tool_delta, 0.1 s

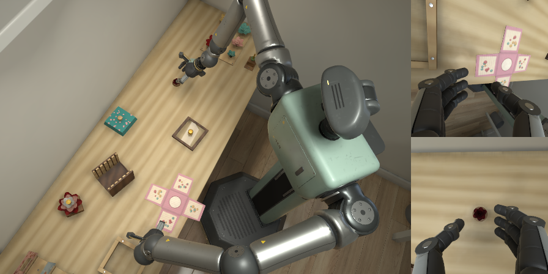R 53 1404 946, -47 86 18, 37 0 93, 52, tips 0 -36 145, 23 34 146, 0 34 147, -23 34 147. L -19 1375 185, 14 92 37, 33 -40 86, 40, tips 0 30 145, 23 -28 146, 0 -28 146, -23 -28 146. Base. Camera 1494, 11 91 40, 99 -12 0

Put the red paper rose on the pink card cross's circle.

R500500504500495500501t500501499i500500500m500501499r500500500 L500500500500500500501t500501500i500500500m500500500r500500500 B500500500
